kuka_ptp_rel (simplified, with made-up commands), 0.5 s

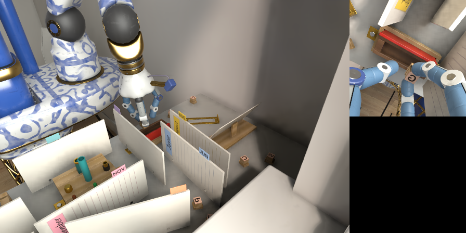R joints 62 20 -32 129 28 37 67, 85 -344 82, 10 1 -100, -99 3 -10, 19, tips 0 -23 147, 13 7 147, -13 7 147. Torso joints 473. Base. Camera -192 -813 470, 51 63 -59, 76 -65 -5

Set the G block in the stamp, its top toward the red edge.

PTP_REL {A1 1.59, A2 2.28, A3 1.73, A4 0.27, A5 2.68, A6 -2.09, A7 -2.65}
GRIP(4.5)
